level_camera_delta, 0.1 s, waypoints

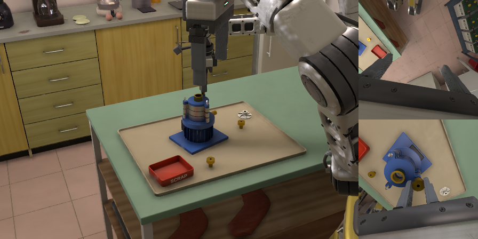R 65 612 1330, 0 100 0, -9 0 100, 24. L 47 274 686, 0 100 0, -37 0 -93, 110. Base. Camera 804, -1 49 87, 100 3 0

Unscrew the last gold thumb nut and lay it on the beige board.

R500498500500422500495 L500500499 B500500500
